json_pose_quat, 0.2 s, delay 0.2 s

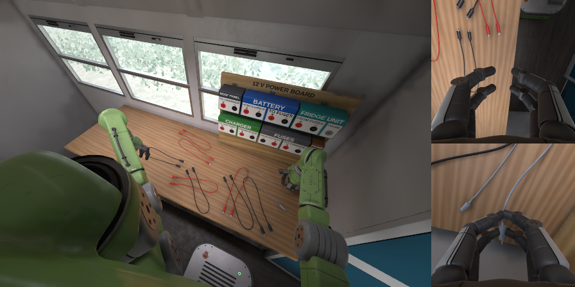R 567 -176 86, 2 5 -100, 95 32 4, 0, tips 18 -3 146, 18 5 147, -18 9 145, -18 -13 145. L 324 526 223, 0 0 -100, -100 -2 0, 26, tips 18 21 147, 18 -21 147, -18 -21 147, -18 21 147. Base. Camera 102 32 821, 59 26 -76, 40 -92 0
{"right": {"position": [0.567, -0.176, 0.086], "rotation": [0.004, -0.582, -0.812, -0.026], "gripper": 0.000, "thumb": [0.018, -0.003, 0.146], "index": [0.018, 0.005, 0.147], "middle": [-0.018, 0.009, 0.145], "ring": [-0.018, -0.013, 0.145]}, "left": {"position": [0.324, 0.526, 0.223], "rotation": [0.002, -0.715, 0.699, 0.000], "gripper": 0.026, "thumb": [0.018, 0.021, 0.147], "index": [0.018, -0.021, 0.147], "middle": [-0.018, -0.021, 0.147], "ring": [-0.018, 0.021, 0.147]}, "base": [0.000, 0.000, 0.000]}

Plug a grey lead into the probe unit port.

{"right": {"position": [0.540, -0.189, 0.144], "rotation": [-0.005, -0.329, -0.944, -0.017], "thumb": [0.018, 0.036, 0.112], "index": [0.018, -0.048, 0.092], "middle": [-0.018, -0.041, 0.099], "ring": [-0.018, 0.040, 0.099]}, "left": {"position": [0.325, 0.526, 0.222]}}
